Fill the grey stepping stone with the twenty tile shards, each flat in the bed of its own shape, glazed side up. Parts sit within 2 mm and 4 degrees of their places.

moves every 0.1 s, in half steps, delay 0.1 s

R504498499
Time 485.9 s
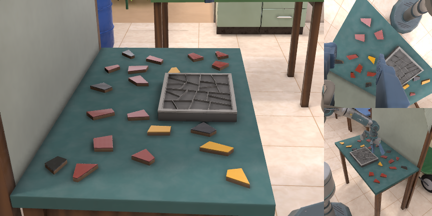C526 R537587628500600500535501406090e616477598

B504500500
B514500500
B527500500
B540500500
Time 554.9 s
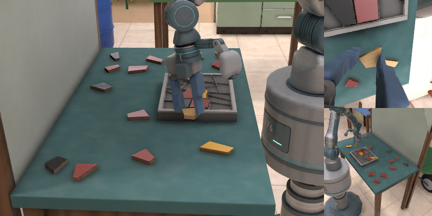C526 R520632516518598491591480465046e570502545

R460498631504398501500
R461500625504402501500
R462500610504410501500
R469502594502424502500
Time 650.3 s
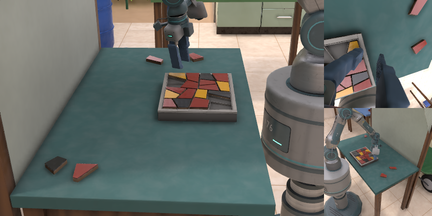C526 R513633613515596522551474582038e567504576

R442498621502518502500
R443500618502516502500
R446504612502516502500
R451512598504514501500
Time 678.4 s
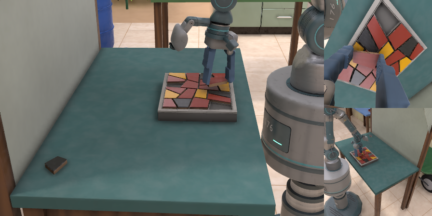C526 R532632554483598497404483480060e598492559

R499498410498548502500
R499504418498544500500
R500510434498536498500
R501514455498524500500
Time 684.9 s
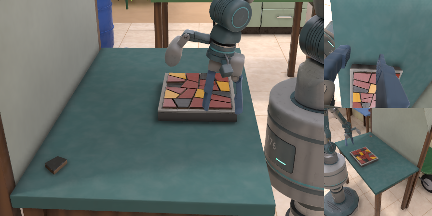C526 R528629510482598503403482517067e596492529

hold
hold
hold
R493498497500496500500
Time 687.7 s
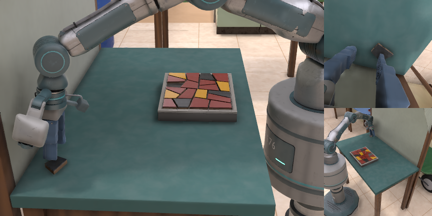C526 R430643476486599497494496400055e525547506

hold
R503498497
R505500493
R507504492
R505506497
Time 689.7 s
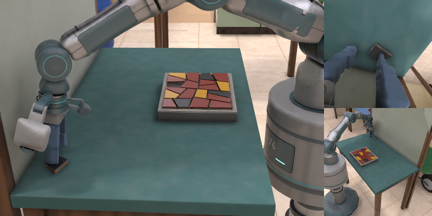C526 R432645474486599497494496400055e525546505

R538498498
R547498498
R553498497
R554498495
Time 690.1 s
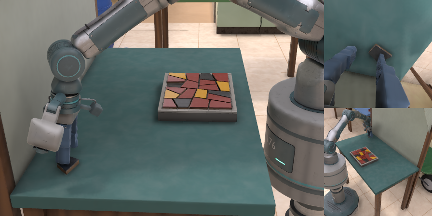C526 R441645474485599497494496400055e530539505

R554498495
R549498498
R543498499
R533498499
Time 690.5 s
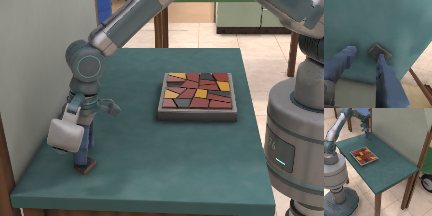C526 R451645473485599497494496400055e536531504

R522498499
R512492499
R504486499500502498500
R502482500497506497500
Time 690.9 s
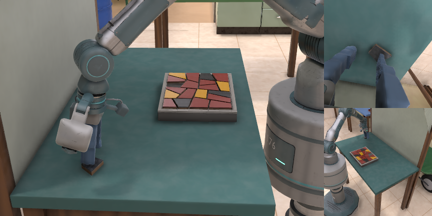C526 R453644473486599497493496400055e537529504

R500480498495516495500
R498478490487544495500
R495480485478572494500
R494492483476586495500
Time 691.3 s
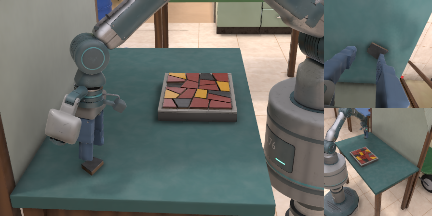C526 R453640471488599492464488407055e537529506

R492502483479584498500
R496508489487560499500
R499508494493530497500
R502504500498510498500
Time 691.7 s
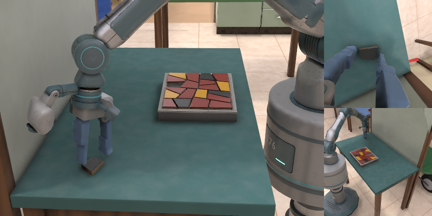C526 R451642468486598487428481433055e537529506

hold
R502496502
hold
hold
R502502502
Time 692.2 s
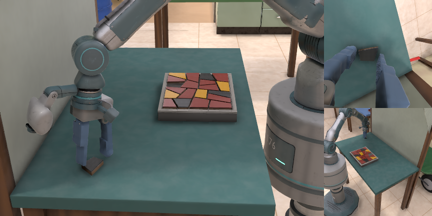C526 R451642468486598487427481434055e537530506

R502506502500498500500
R502510502
R502510502
R502508502
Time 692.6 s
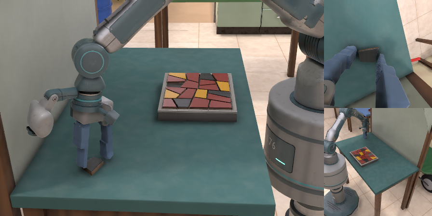C526 R451645468486598487428481433055e536531505

R502506502
R502506502
R502506502
R502506500
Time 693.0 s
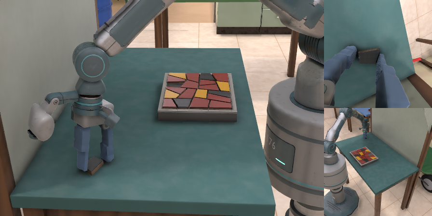C526 R451646468486598487428481433055e535531505

R502504500
R502504500
R502506502
R502498502
hold
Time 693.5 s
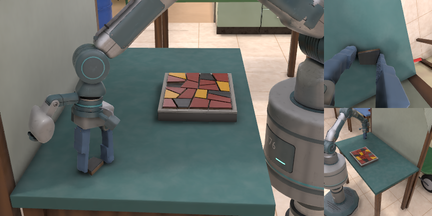C526 R452647468486598488428481433054e535532505

hold
hold
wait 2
R500496500
R500494500
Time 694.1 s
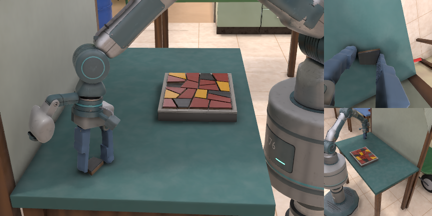C526 R451647468486598487428481433055e535532505

hold
R502494502500500500488
hold
hold
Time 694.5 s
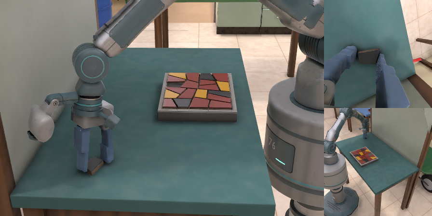C526 R451646468486598487428481433047e535531505

hold
hold
R502498500500500500495
hold
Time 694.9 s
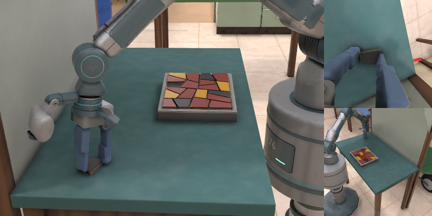C526 R451646468486598487428481433047e535531505

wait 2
R503486503
R506474507498496500500
R512458520498488500500
R522448534500480500500
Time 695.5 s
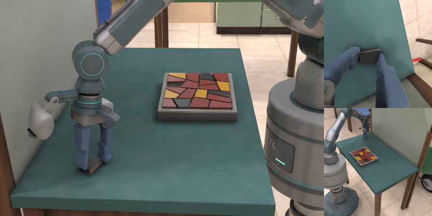C526 R452643469486598486429481432047e537528507

R534444554502470500500
R544450570502460498500
R556466592502450498500
R566482607502440498500
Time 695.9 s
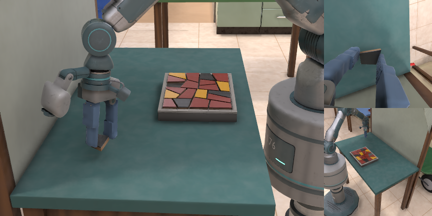C526 R459633481490598484448481417047e544518516

R572492620502434498500
R576496625502430498500
R578498629502428498500
R580498628503428497500
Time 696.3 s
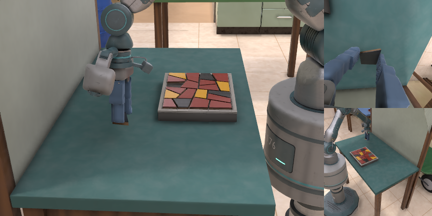C526 R474632506498598482493482402047e552510528

R578498629504428499500
R578498629504428499500
R578498629504428499500
R576498629504430499500
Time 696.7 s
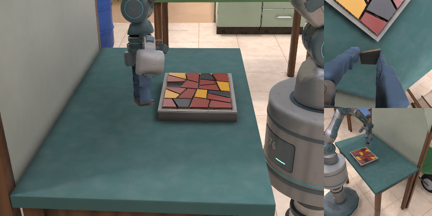C526 R490632533506599484543483411047e558506539

R574498625504432499500
R570498618504434501500
R562500601504442501500
R552502583504452499500
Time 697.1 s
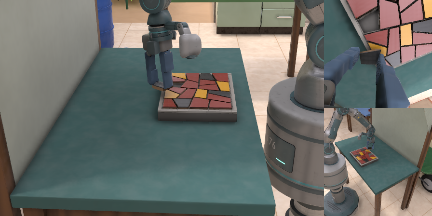C526 R504632558511599490580485441047e565503548

R538508564504464499500
R526514546504474499500
R516514527504486499500
R508510510502494500500
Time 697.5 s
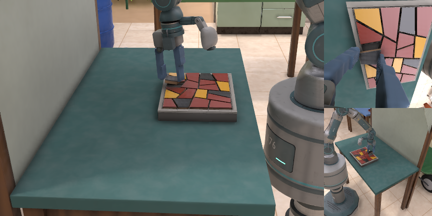C526 R511635570513599494591486462047e565503551

R505504503
hold
hold
hold
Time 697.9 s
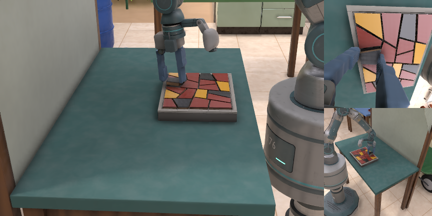C526 R512636571513599495592486463047e565504552

hold
hold
R502496498
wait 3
R504500499
R504504501
R503508503
R502508502
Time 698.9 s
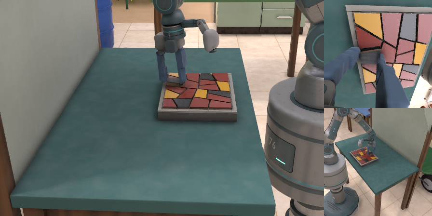C526 R512637571513599495592486463047e564504552

R502506500
R504504499
hold
hold
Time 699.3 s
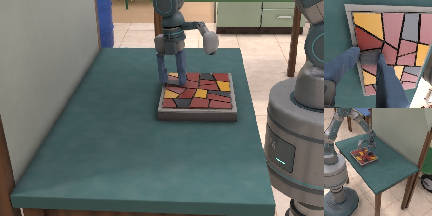C526 R512638572513599495592486463047e564504552

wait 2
R502496498
hold
R502496500
R504496499
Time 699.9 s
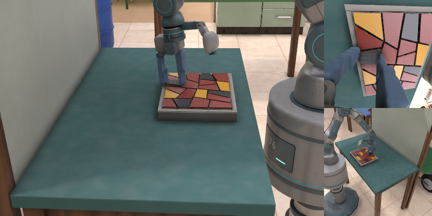C526 R512638572513599495592486463047e564504552

R504498499
R504502499
hold
R502496500
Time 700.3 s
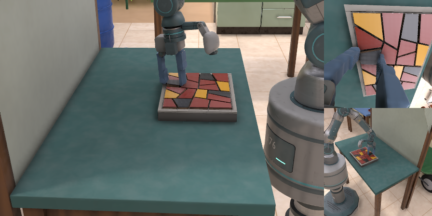C526 R512638572512599495592487463047e564504552

hold
hold
hold
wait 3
R502496498
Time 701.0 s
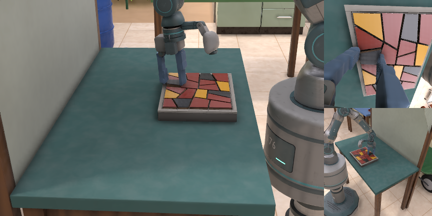C526 R512638572513599495592486463047e564504552

R502494498
hold
hold
R504500499
R504502499
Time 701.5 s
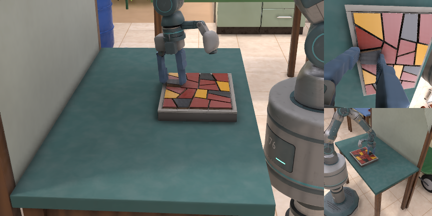C526 R512638571513599495592486463047e564504552

R502502500
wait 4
R503496497
hold
R504496499
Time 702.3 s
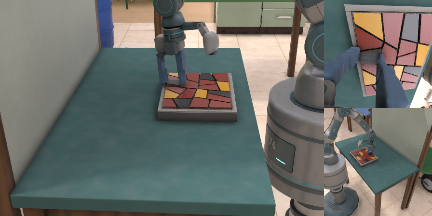C526 R512638571513599495592486463047e564504552

hold
R502498500
R502502500
hold
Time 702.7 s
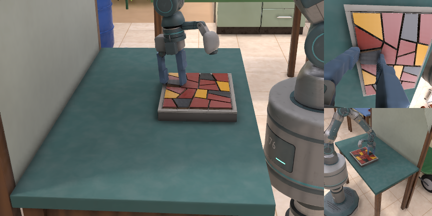C526 R512638572513599495592486463047e564504552

R502498500
hold
hold
hold
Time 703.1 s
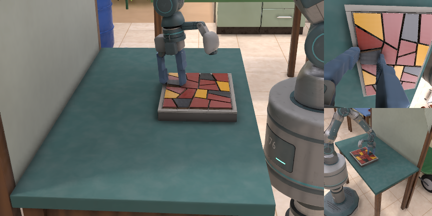C526 R512638572513599495592486463047e564504552

hold
hold
R503496497
hold
R504494499
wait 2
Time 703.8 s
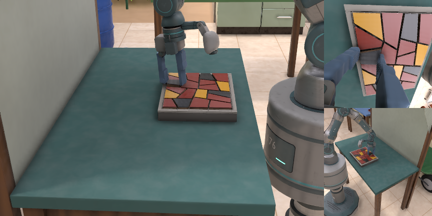C526 R512638572513599495592486463047e564504552

hold
R503500497
R503502497
hold
hold
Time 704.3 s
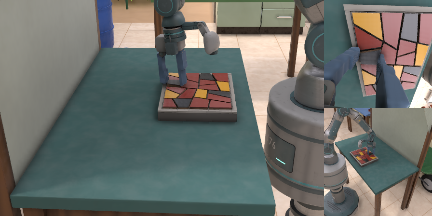C526 R512638571513599495592486463047e564504552

R502498500
R502496500
R502494500
hold
R500498500
R500502500
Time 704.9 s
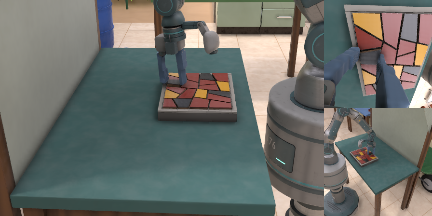C526 R512638572513599495592486463047e564504552

R502502500
hold
R504496499
hold
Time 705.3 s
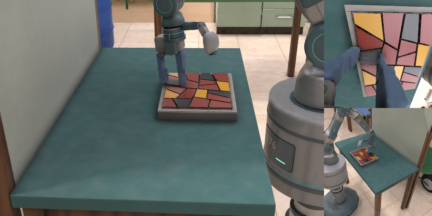C526 R512638572513599495592486463047e564504552

hold
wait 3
R502498498500500502500
R502498498501500504500
R502498500
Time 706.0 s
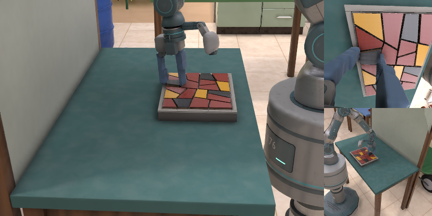C526 R512638572512599495592487463047e564504552

R502500500503500503500
R502500500503500503500
hold
hold
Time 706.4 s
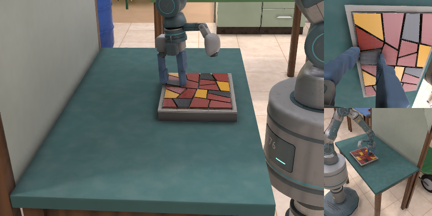C526 R512639572510599496592489463047e565504552

hold
R502498500500500500510
R502498500500500500505
hold
hold
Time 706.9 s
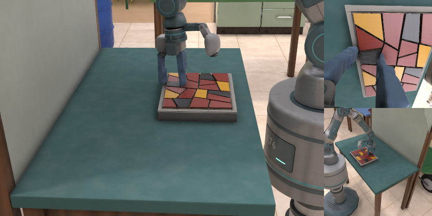C526 R512639572510599496592489463055e565504552

hold
hold
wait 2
R502484498
R502468498
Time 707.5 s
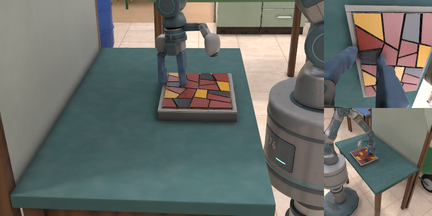C526 R512638572510599496592489463052e565504552

R502444500
R504428499
R502416500
R502412500500500500538
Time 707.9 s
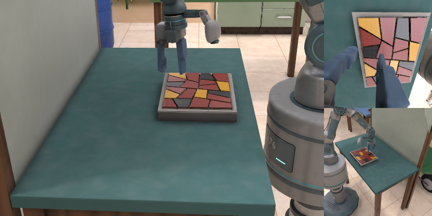C526 R512624572510599496592490463052e574499549

R502412500
R502420500
R502440498
R502460498
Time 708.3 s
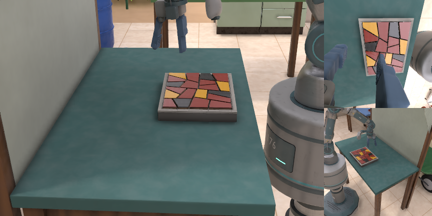C526 R512609572510599496592490462090e582496545

R502478500
hold
hold
hold
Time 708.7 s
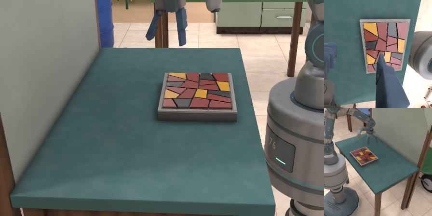C526 R512606572510599496592489463090e583496545

hold
hold
hold
hold
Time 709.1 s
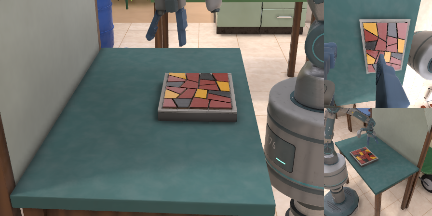C526 R512606572510599496592489463090e583496545

hold
hold
hold
hold
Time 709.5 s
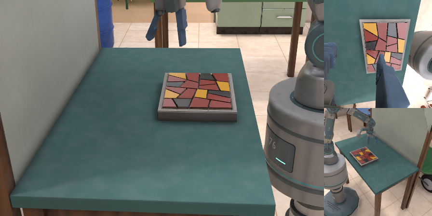C526 R512606572510599496592489463090e583496545

done
